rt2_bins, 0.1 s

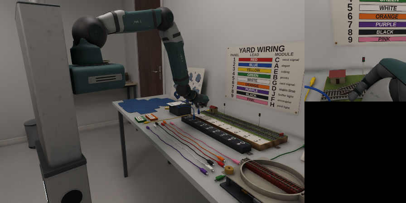R 711 62 94, 44 49 -75, 80 -60 7, 5, tips 17 33 124, 16 60 125, 7 45 64. Base. Camera -174 -684 417, 56 79 -24, 81 -59 -4

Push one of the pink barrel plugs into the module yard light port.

0 116 116 140 124 129 125 239 128 128 128 129 129 128 127 129 128 128 128 128
